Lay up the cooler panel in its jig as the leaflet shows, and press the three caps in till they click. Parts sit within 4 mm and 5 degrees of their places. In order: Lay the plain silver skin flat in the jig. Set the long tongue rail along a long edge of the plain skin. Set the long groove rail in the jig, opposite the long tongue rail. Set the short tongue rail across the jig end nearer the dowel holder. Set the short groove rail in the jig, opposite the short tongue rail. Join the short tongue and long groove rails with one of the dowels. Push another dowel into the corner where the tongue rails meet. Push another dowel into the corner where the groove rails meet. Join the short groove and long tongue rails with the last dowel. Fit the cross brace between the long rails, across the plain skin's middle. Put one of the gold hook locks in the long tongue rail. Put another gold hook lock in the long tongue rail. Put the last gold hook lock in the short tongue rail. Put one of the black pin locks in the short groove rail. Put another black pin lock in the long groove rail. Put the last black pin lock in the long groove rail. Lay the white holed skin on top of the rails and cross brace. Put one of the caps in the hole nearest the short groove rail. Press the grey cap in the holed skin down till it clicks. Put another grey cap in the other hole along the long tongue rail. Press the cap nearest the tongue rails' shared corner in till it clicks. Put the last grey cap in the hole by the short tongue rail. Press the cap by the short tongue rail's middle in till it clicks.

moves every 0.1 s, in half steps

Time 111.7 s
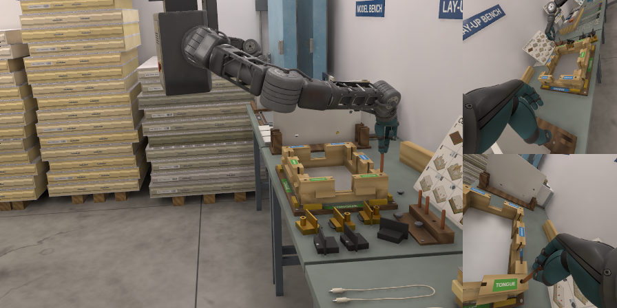C517 R621616608501600502546498589001t515538624i524554626m507553626r490542559e533552545 L543592766499600500422500562053t515487624i523420625m506419626r490460566e441526806

R496516500505500491500
R500512500
R500512500
R497512499
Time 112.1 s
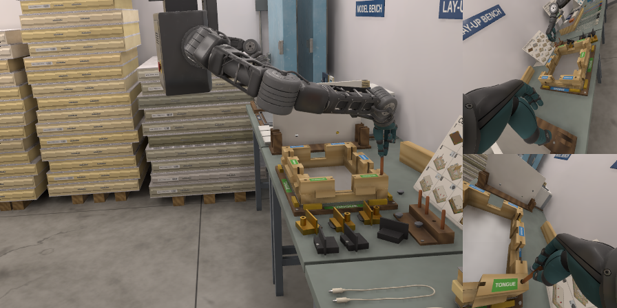C517 R621619608505600504546494589001t516538624i524554626m507553625r490542559e532553544 L543592766499600500422500562053t515487624i523420625m506419626r490460566e441526806

R497512499t502506498i499495498m500499499
Rt501507498m500498499
Rr500500499
hold
Rt500507498
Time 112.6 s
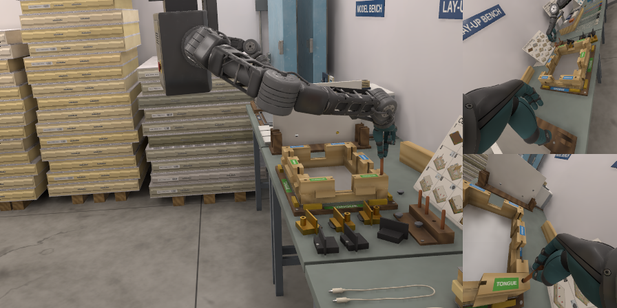C517 R620620608505600504546494589000t516538624i524553626m507553625r490542558e532553544 L543592766499600500422500562053t515487624i523420625m506419626r490460566e441526806

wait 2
R500496500
R500488500
R500484500
R500484500
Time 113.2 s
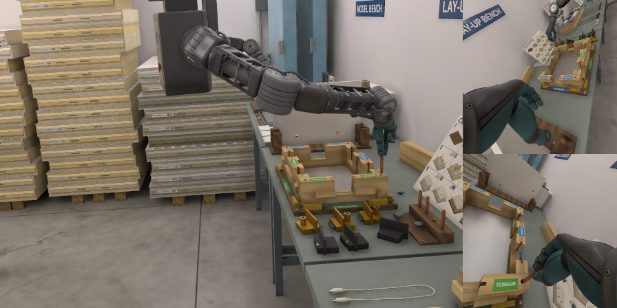C517 R620618608505600504546494589000t516538624i524553626m507553625r490542558e532553544 L543592766499600500422500562053t515487624i523420625m506419626r490460566e441526806

R500490500
R500494500
R500496500
hold
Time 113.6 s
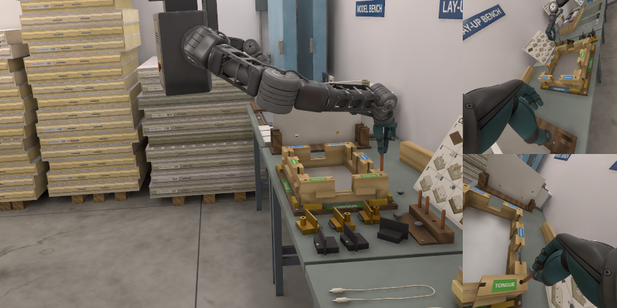C517 R620616608505600504546494589000t516538624i524553626m507553625r490542558e532552544 L543592766499600500422500562053t515487624i523420625m506419626r490460566e441526806

hold
hold
hold
R501506502499500507500
R502512504499500512500
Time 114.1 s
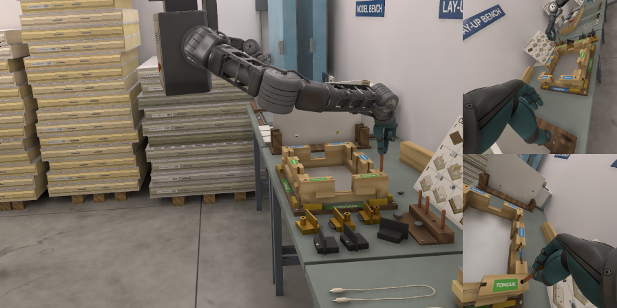C517 R620616608503600504546496589000t516538624i524553626m507553625r490542558e532552544 L543592766499600500422500562053t515487624i523420625m506419626r490460566e441526806

R502512505
R503510501499500503500
R501510497
R500510500
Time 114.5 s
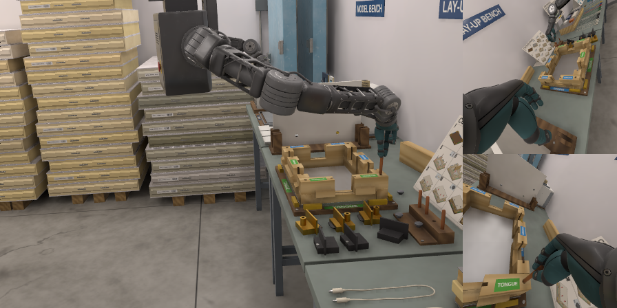C517 R621619608499600503546498589000t516538624i524553626m507553625r490542558e534554546 L543592766499600500422500562053t515487624i523420625m506419626r490460566e441526806

hold
R500504500
hold
hold
hold
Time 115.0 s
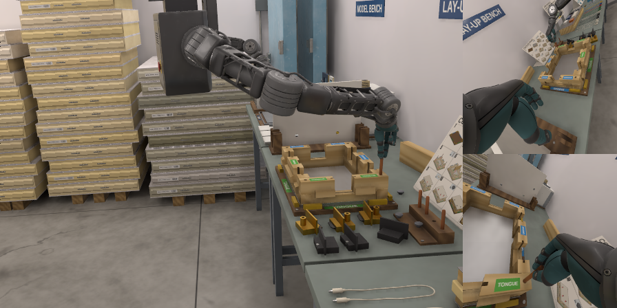C517 R621620608499600503546498589000t516538624i524553626m507553625r490542558e534554546 L543592766499600500422500562053t515487624i523420625m506419626r490460566e441526806

R500510500
R499520498
R499530498t499507498i499496499r500500499
R500536500
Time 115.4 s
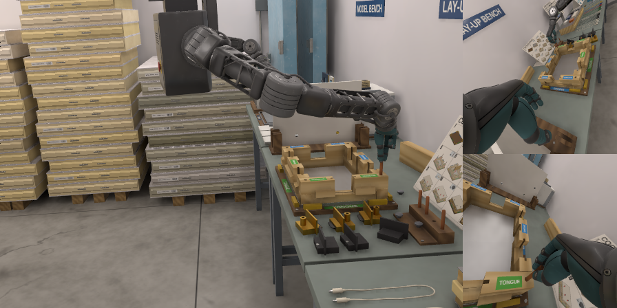C517 R621624608499600503546498589001t516538624i524554626m507553625r490542558e534556547 L543592766499600500422500562053t515487624i523420625m506419626r490460566e441526806

R501542502
R500544500e505512511
R499540498
R500530500t500505498i499497499
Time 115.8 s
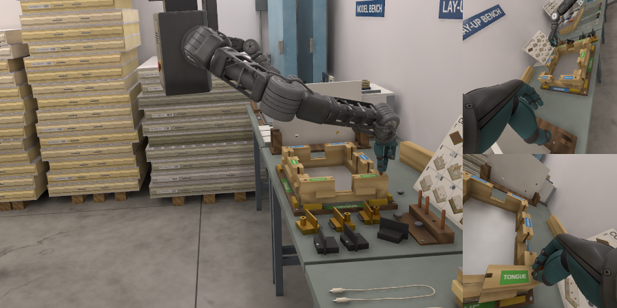C517 R621633608499600503546498589001t515538624i524553626m507553625r490542557e535559550 L543592766499600500422500562053t515487624i523420625m506419626r490460566e441526806

R500516500t500502500i500499500m500499500
R500504500t500499500i500501500m500501500
Rt500497500i500503500m500504500
Rt500495500i500506500m500506500
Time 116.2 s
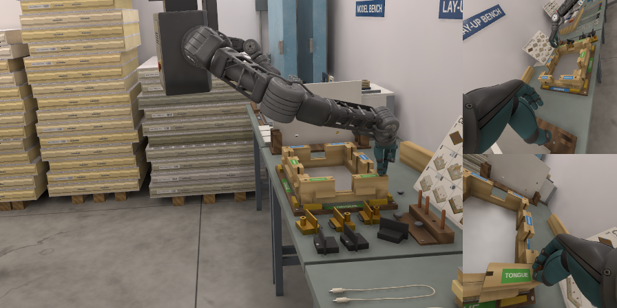C517 R621634608499600503546497589003t516537624i524555626m507555626r490542557e535560550 L543592766499600500422500562053t515487624i523420625m506419626r490460566e441526806

Rt499488500i499513499m500513500r500499504
Rt499487500i500515499m500510500r500498506
Rt499487500i499511499m500506500r500498506
Rt499490500i500501500m500501500r500499505
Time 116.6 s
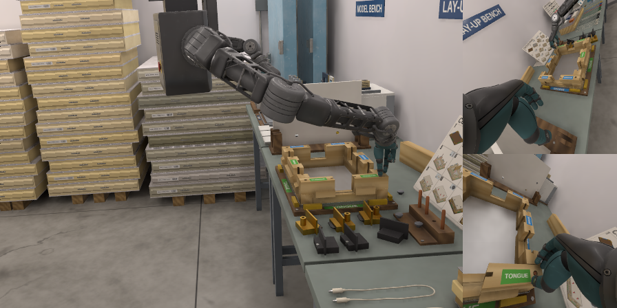C517 R621635608499600503546497589026t515527624i524569625m507566625r490540562e535560550 L543592766499600500422500562053t515487624i523420625m506419626r490460566e441526806

Rt500497500i500497500r500500504
Rt500506500i500499500m500498499r500500502
Rt501512499i500500499m499496499r500501498
Rr500500497
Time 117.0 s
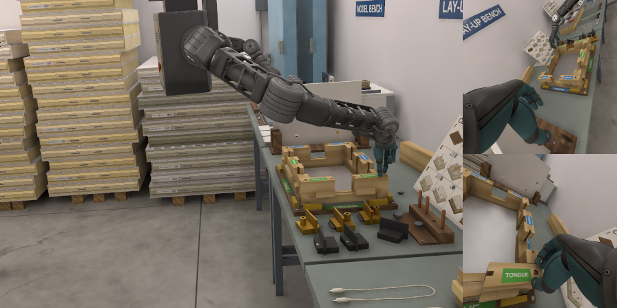C517 R621635608499600503546498589025t515526624i523567625m507565625r490540566e535560550 L543592766499600500422500562053t515487624i523420625m506419626r490460566e442526806

Rt501506499m500499500r500500497
Rt501505499r500500497
Rt501505499r500500497
Rr500500497
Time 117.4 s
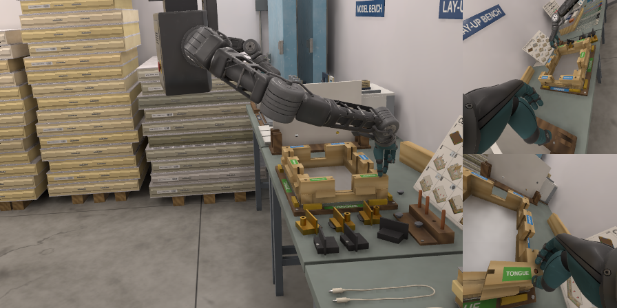C517 R620635608499600503546498589021t515529624i523567624m506563624r490541561e535560550 L543592765499600500422500562053t515487624i523420625m506419626r490460566e442526806

Rr500501497
hold
R501500502
R500496496r500501499
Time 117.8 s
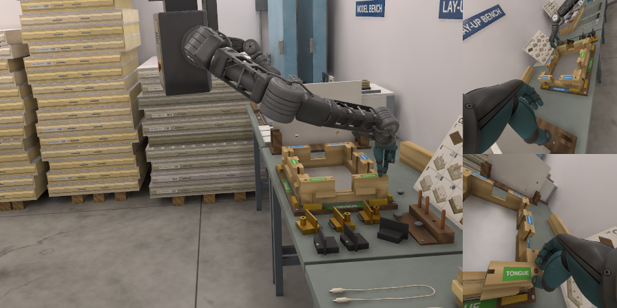C517 R620635608499600503546498589020t515529624i523567624m506563624r490542558e535560550 L543592765499600500422500562053t515487624i523420625m506419626r490460566e441526806

R501492488
R501496482m500499500
R501504478t500502500i500499501
R500512485t499495501m500502501r500498509
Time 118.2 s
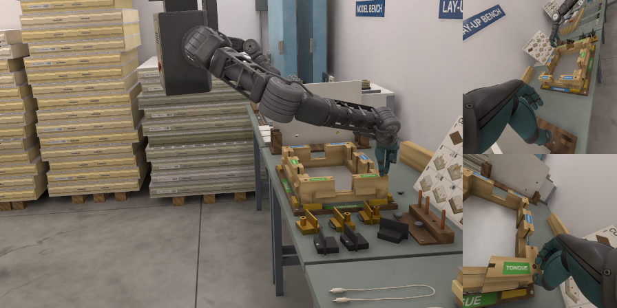C517 R621634604499600503546498589016t516534623i524567624m506562624r490542557e534559549 L543592766499600500422500562053t515487624i523420625m506419626r490460566e441526806

R498514495i500498501m500503501
R497512499r500499506
Rm500503501r500500502
Rm500503501
Rm500503501
R497510497m500503501
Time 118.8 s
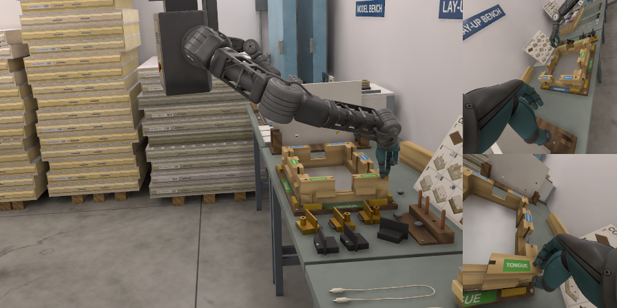C517 R621635604500600504546496589021t515529624i524566625m506564625r490540566e534560549 L544592766499600500422500562053t515487624i523420625m506419626r490460566e441526806

R497496497496500502500m500503501
R500480489496504502500t500497500i500501500m500505501
R513474466498516501500
R526478436500530500500m500501500
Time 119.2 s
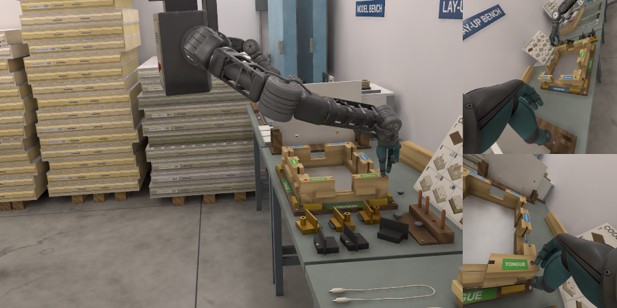C517 R622632601499600503551498586026t515527624i524566625m506569626r490540566e533558547 L543592766499600500422500562053t515487624i523420625m506419626r490460566e441526806

R533492416500540500500i500501500m500499499
R535502410500546500500
R537504410500546500500m500499500e495484489
R538502407498546501500
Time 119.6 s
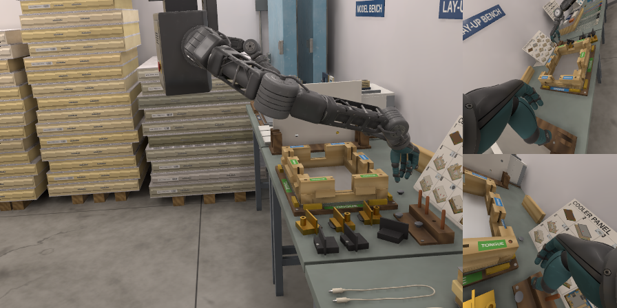C517 R629631582499600503576498565026t515526624i524567625m506568625r490540566e531555544 L543592766499600500422500562053t515487624i523420625m506419626r490460566e441526806

R539502404498546501500
R536506408499546498500
R537506410499546498500
R537504410498546501500
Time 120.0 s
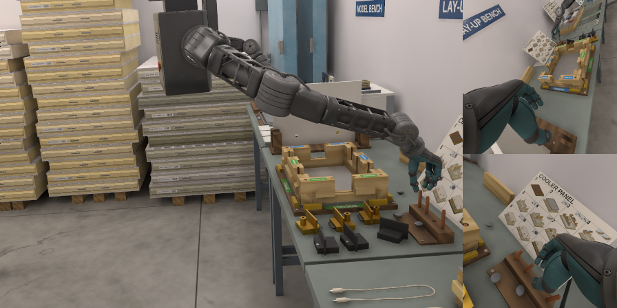C517 R637632561500600503593499535026t515526624i524567625m506568626r490540566e532554544 L543592766499600500422500562053t515487624i523420625m506419626r490460566e441526806

R536502412498544501500
R533504420497540499500
R520512447497526499500
R511516475497512499500
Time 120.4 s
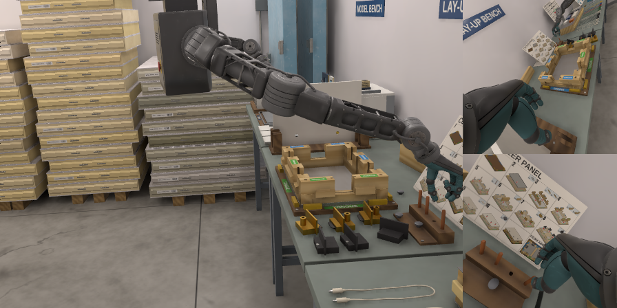C517 R644633546500600502600500509026t515526624i524567625m506568626r490540566e536555549 L543592766499600500422500562053t515487624i523420625m506419626r490460566e442526806

R505514491498506501500
R503508497
R501504497
R501504497499500498500
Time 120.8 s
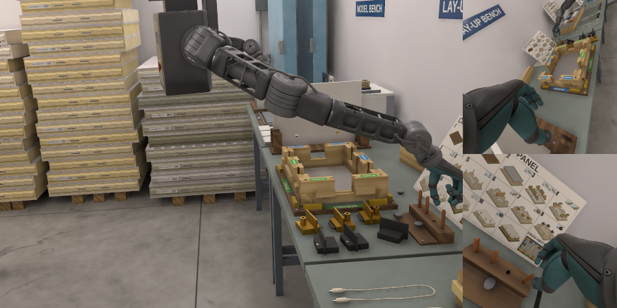C517 R645636543500600501600500505026t515526624i524567625m506568626r490540566e537556551 L543592766499600500422500562053t515487624i523420625m506419626r490460566e442526806

hold
hold
hold
R499510498
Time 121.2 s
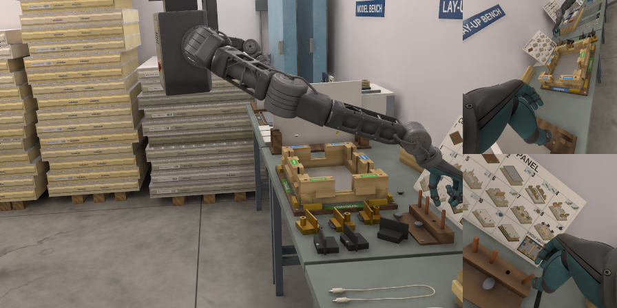C517 R645636543500600501600500505026t515526624i524567625m506568626r490540566e537557551 L543592766499600500422500562053t515487624i523420625m506419626r490460566e442526806

R498520495502502499500
R498530496
R499534498
R500528500
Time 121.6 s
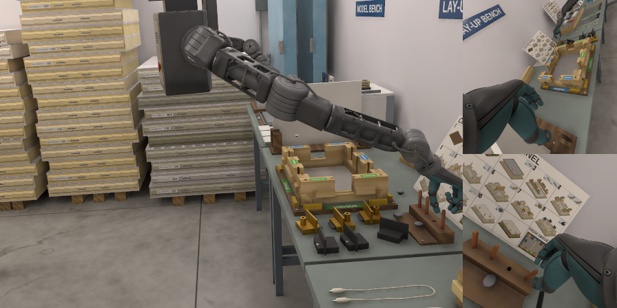C517 R644642543501600502600499505026t515526624i524567625m506568626r490540566e539560554 L543592766499600500422500562053t515487624i523420625m506419626r490460566e442526806

R500520500t500504501i500496500m500495500
R500512500
R500506500t500504500i500496500
Rt501505499i500497500m500497499r500500499
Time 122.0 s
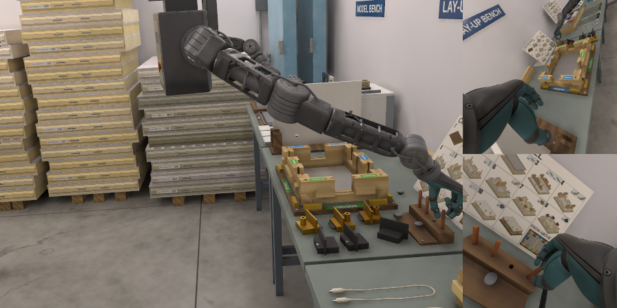C517 R644645543501600502600499505018t515530625i524563625m506563626r490540566e540561557 L543592766499600500422500562053t515487624i523420625m506419626r490460566e442526806

Rt500501500i500499500m500500499r500500499
Rt500504500i500495500m500495500r500500501
Ri500495500r500500501
Rt500505500i500495500
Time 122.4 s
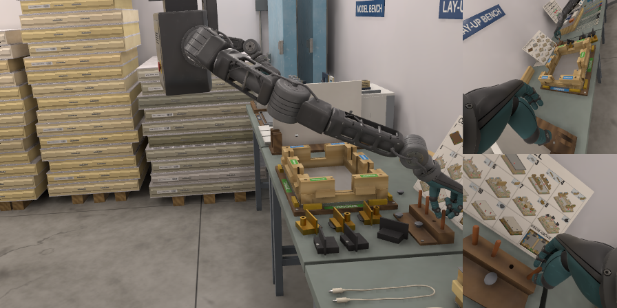C517 R644645543501600502600499505010t515534624i524559626m506559625r490540566e540561557 L543592766499600500422500562053t515487624i523420625m506419626r490460566e442526806

Rt500505500i500495500m500495500
Rt500504500i500495500m500495500
Rt500501500m500495500
Rt501502499i499498499m500499499
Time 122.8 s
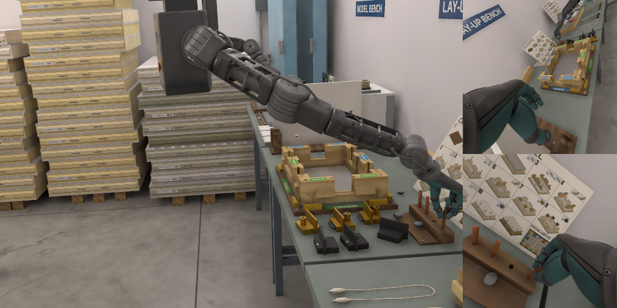C517 R644645543501600502600499505003t515536625i524555626m506554626r490540566e540561557 L543592766499600500422500562053t515487624i523420625m506419626r490460566e442526806

R500502500t501507497i499497498m500499498r500500498
Rt501509498r500500497
Rt501507498i499496499r500500497
Rr500500497
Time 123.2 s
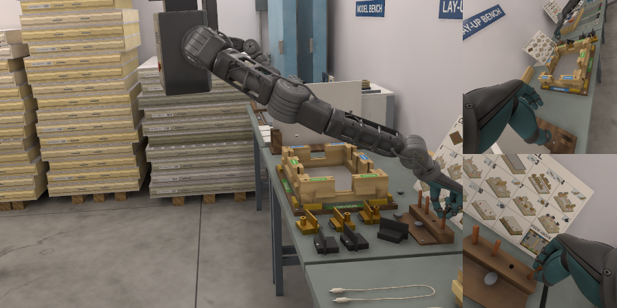C517 R644645543501600502600499504001t515538624i524555626m506554624r490540564e540562557 L543592766499600500422500562053t515487624i523420625m506419626r490460566e442526806

Rt501505499r500500497
Rt501504499m500499501r500500497
R500498500r500501498
R500490500
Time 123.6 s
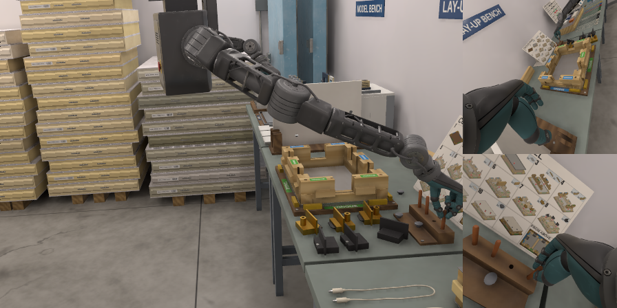C517 R644645543501600502600499505001t515538624i524555626m506553625r490540561e540561557 L543592766499600500422500562053t515487624i523420625m506419626r490460566e442526806

R500480500
R498470501500498500500
R491464504500494500500e482474464
R477464517500484500500e470470452
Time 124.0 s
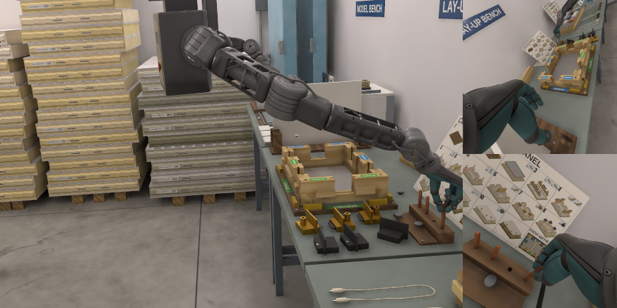C517 R644639543501600502600499507001t515538624i524555626m506553625r490541560e537558551 L543592766499600500422500562053t515487624i523420625m506419626r490460566e442526806

R460466528500474500500
R438474543501460502500
R425478553501448502500t501507498i499494498m500498499r500501499
R419478560500442500500t501508498
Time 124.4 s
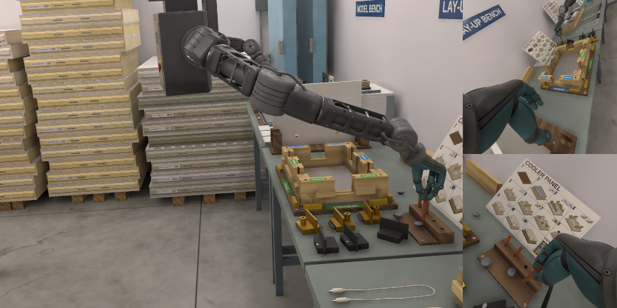C517 R632633552500600501594499534001t515538624i524555626m506553625r490542560e526552540 L543592766499600499422500562053t515487624i523420625m506419626r490460566e441526806

R417478560500442500500r500501498
R417478560501442502500
R419478560501442502500t502507498
R420476561503442501500
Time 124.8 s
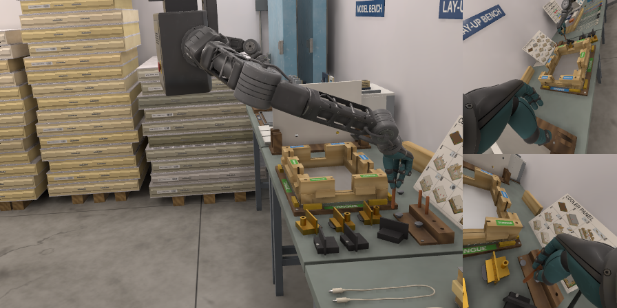C517 R614628565500600500571500570000t514539624i524555626m506553625r490542558e517545532 L543592766499600499422500562053t515487624i523420625m506419626r490460566e441526806

R419476560503442501500
R419478560501440502500
R417478560501440502500
R418478562501442502500
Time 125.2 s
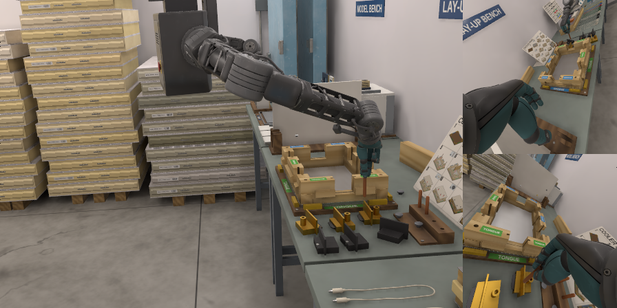C517 R596623578500600501534500594000t514539624i524555626m506553625r490542558e513540529 L543592766499600500422500562053t515487624i523420625m506419626r490460566e441526806

R419478560500442500500
R419478560500442500500
R419476560501442502500
R420476561501442502500
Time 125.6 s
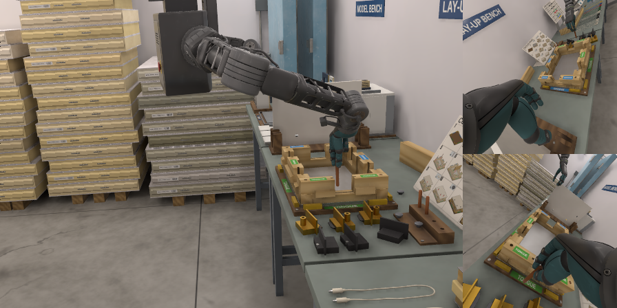C517 R578618591499600500492500600000t514539624i524555626m506553625r490542558e511536528 L543592766499600500422500562053t515487624i523420625m506419626r490460566e441526806

R422476561500442500500
R424478560500444500500
R430482555501450502500
R453496536501466502500
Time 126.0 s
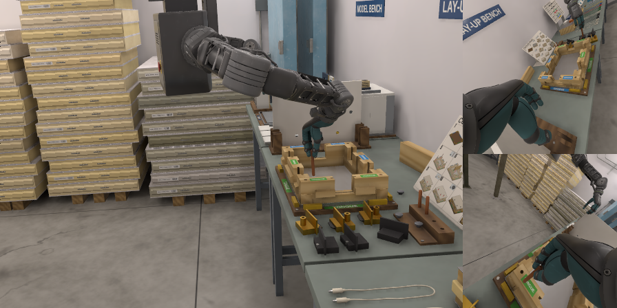C517 R561613603500600500453500588000t514539624i524555626m506553625r490542558e512538529 L543592766499600500422500562053t515487624i523420625m506419626r490460566e441526806

R477510517501482502500
R490514507
R497510503500498500500
R498506501500498500500
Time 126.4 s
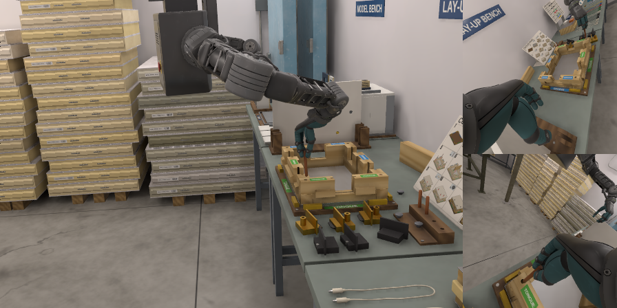C517 R558615606499600500446500584000t514539624i524555626m506553625r490542558e513540529 L543592766499600500422500562053t515487624i523420625m506419626r490460566e441526806

Rt503507498i498493498
hold
hold
hold
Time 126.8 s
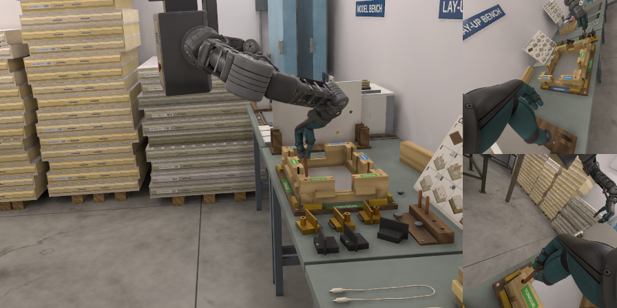C517 R558615606499600500445500584000t515539624i524555626m506553625r490542558e513540530 L543592766499600500422500562053t515487624i523420625m506419626r490460566e441526806

R502508499504500505500e505500502
R502514499508500508500
R504514500507500506500
R500514500
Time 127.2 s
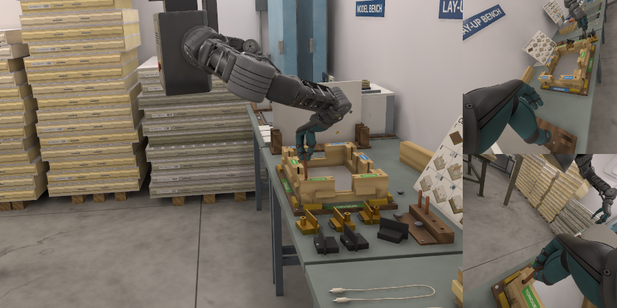C517 R558618606495600504446494584000t515539624i524555626m506553625r490542558e514542530 L543592766499600500422500562053t515487624i523420625m506419626r490460566e441526806

R500512500
R499510498
R500508500
R500504500
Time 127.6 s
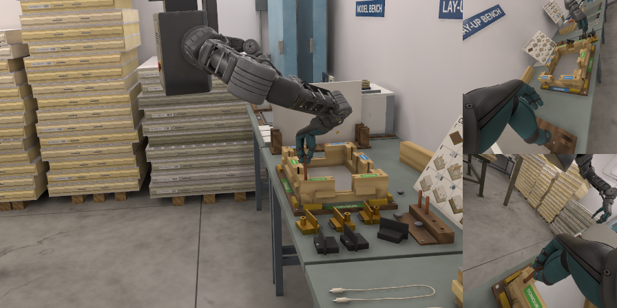C517 R558620606495600504446494584000t515539624i524555626m506553625r490542558e514543531 L543592766499600500422500562053t515487624i523420625m506419626r490460566e441526806

hold
hold
R500510500
R502520499
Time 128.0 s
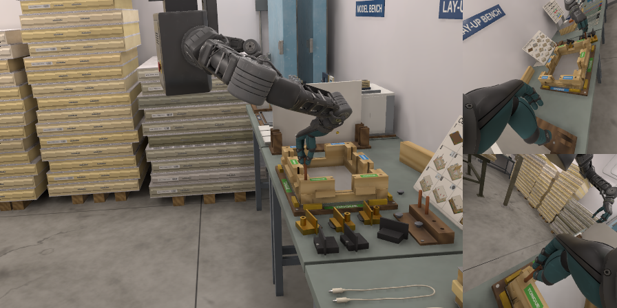C517 R558621606495600504446494584000t515539624i524555626m506553625r490542558e515543531 L543592766499600500422500562053t515487624i523420625m506419626r490460566e441526806

R500530500
R500536500
R500542500
R500544500
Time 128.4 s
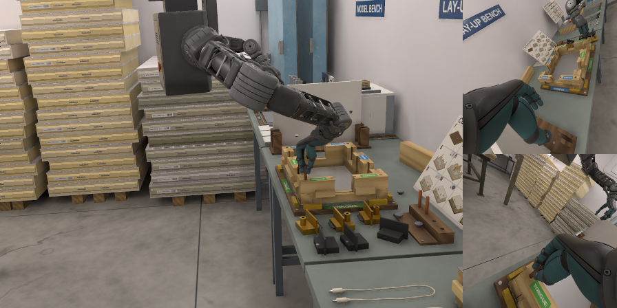C517 R558630606495600504446494584000t515539624i524555626m506553625r490542558e516547532 L543592766499600500422500562053t515487624i523420625m506419626r490460566e441526806

R500538500
R500530500t502506498i499495498m500499500
R499516498t501502499i500498499m500499500
Rt500499500i500501500m500501500
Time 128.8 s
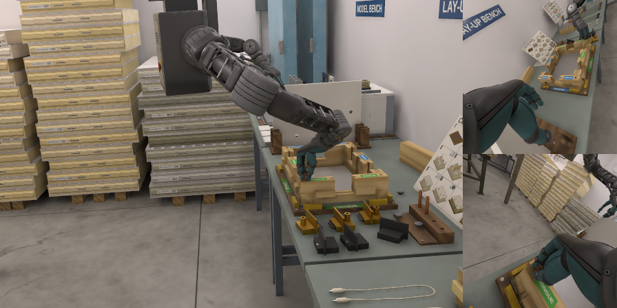C517 R558634606495600504446494584000t515539624i525556626m506553626r490542558e516550533 L543592765499600500422500562053t515487624i523420625m506419626r490460566e441526806

Rt500496501i499503500m500503500
Rt500493501i499504500m500506500
Rt500486500i500513499m500513499r500499504
Rt500484500i500511498m500512499r500499505
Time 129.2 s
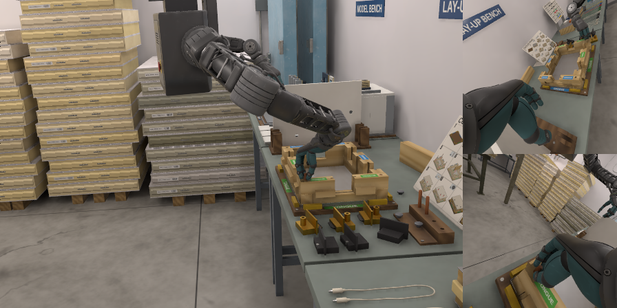C517 R558634606495600504446494584013t515535623i524564626m506562625r490542560e516550533 L543592766499600500422500562053t515487624i523420625m506419626r490460566e441526806

Rt500483501i499508499m500506500r500498506
Rt499486501i499502500r500499504
Rt499488501i500498500r500499503
Ri500497500
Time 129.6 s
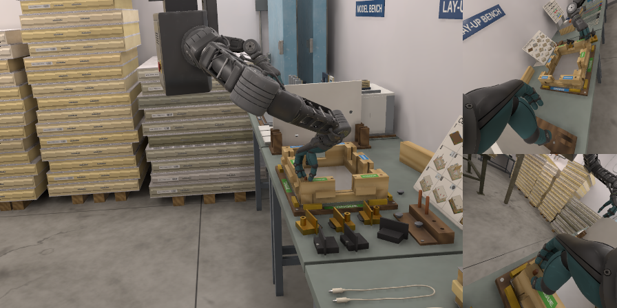C517 R558634606495600504446494584027t516525623i524568625m506566625r490540565e516550533 L543592766499600500422500562053t515487624i523420625m506419626r490460566e441526806

Rt499496501i500501500
Rt500504501i500499500m500498500r500500499
Rt500506500m500497499r500500497
Rt500506500
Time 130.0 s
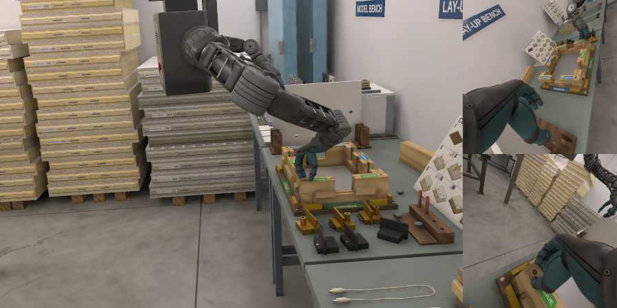C517 R558634606495600504446494584025t516527624i524567625m506567626r490540564e516550533 L543592766499600500422500562053t515487624i523420625m506419626r490460566e441526806

Rr500500497
Rt501504500i500498500m500497499r500500497
Rt501503500
Rt501503500i500498500r500500497
R496502502t500497501i500500501m500503501r500500506
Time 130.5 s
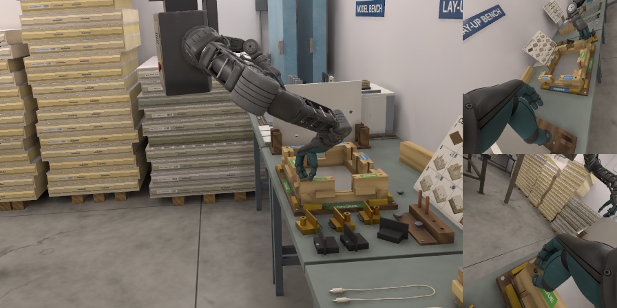C517 R558634605496600504446494584018t515531623i524565625m506562624r490540560e516550533 L544592765499600500422500562053t515487624i523420625m506419626r490460566e441526806

R498488501501502502500i500501500r500500506
R507472497501506502500t500494501i500503500m500504501
R540470482498526501500t500497501
R571480469498550501500t500498500m500502500
